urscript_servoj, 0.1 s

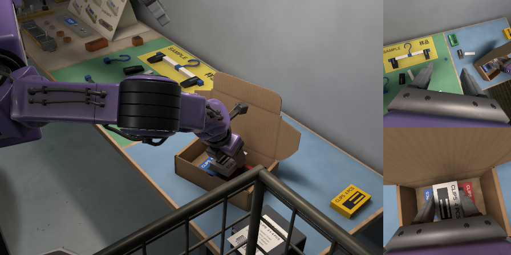R joints 107 42 42 101 66 30 31, 572 -178 864, 42 26 -87, 53 -85 0, 57. L joints 87 59 111 123 41 104 18, 512 179 1124, 52 -11 -85, -20 -98 0, 68. Torso joints 787. Base. Camera 149 -969 1632, 29 74 -60, 93 -36 1
servoj([1.8645, 0.7298, 0.7341, 1.7709, 1.1526, 0.5176, 0.5461]) # right
rq_move(100) # right
servoj([1.5247, 1.0246, 1.9315, 2.1482, 0.7162, 1.8220, 0.3162]) # left
rq_move(72) # left
set_torso([0.787])
set_base([0.000, 0.000, 0.0000])

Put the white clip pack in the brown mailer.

servoj([1.8184, 0.7172, 0.7386, 1.7453, 1.1031, 0.4935, 0.5920]) # right
rq_move(103) # right
servoj([1.5241, 1.0257, 1.9320, 2.1490, 0.7168, 1.8212, 0.3163]) # left
set_base([0.000, 0.000, 0.0004])
